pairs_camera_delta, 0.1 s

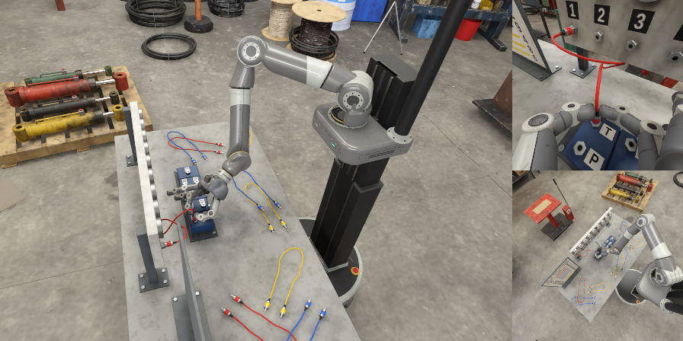R -238 168 1317, -62 77 -15, -74 -51 44, 4, tips 0 -16 159, 30 123 159, 0 11 161, -30 122 159. Base. Camera 1989, 8 -72 -69

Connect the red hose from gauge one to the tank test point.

position x=+0 y=+0 z=+1 rotation rx=+0.0 ry=+0.0 rz=+0.0 grip=-4 thumb thumb_x=+0 thumb_y=+12 thumb_z=-8 index index_x=+0 index_y=-5 index_z=+4 middle middle_x=+0 middle_y=-20 middle_z=-13 ring ring_x=+0 ring_y=-4 ring_z=+4 | base forward=+0 left=+0 turn_left=+0.0
